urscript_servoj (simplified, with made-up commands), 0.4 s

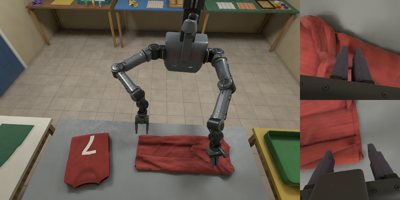R joints 80 52 -86 100 -58 -29 124, 625 -265 869, 59 5 -81, 7 -100 0, 66. L joints 94 9 -125 38 -51 5 -34, 782 236 842, 48 14 -87, 29 -96 1, 13. Torso joints 312. Base. Camera 1213 -123 1937, -64 -9 -76, -13 99 0
right: servoj([1.4039, 0.9141, -1.4924, 1.7468, -1.0183, -0.5097, 2.1614])
right: rq_move(75)
left: servoj([1.6331, 0.1540, -2.1879, 0.6612, -0.8903, 0.0923, -0.5912])
left: rq_move(221)
set_torso([0.312])
set_base([0.000, 0.000, 0.0000])

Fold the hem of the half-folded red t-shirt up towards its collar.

right: servoj([1.4038, 0.9133, -1.4924, 1.7463, -1.0182, -0.5099, 2.1617])
left: servoj([1.5787, 0.1327, -2.1986, 0.6036, -0.8553, 0.0951, -0.6008])
set_base([0.000, 0.000, -0.0001])
